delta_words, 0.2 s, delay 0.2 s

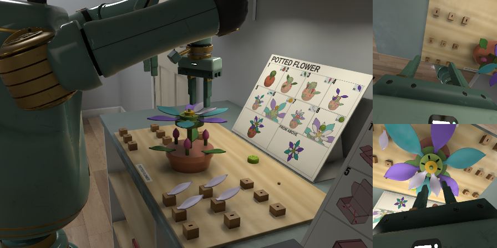R 35 252 927, 2 100 4, -81 -1 59, 34. L -117 204 1140, 1 100 1, 38 1 -93, 70. Base. Camera 434, 0 32 95, 100 1 0

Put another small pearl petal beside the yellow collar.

R left 7 up 25 near 67 cw 4 open 8 L right 0 B500500500
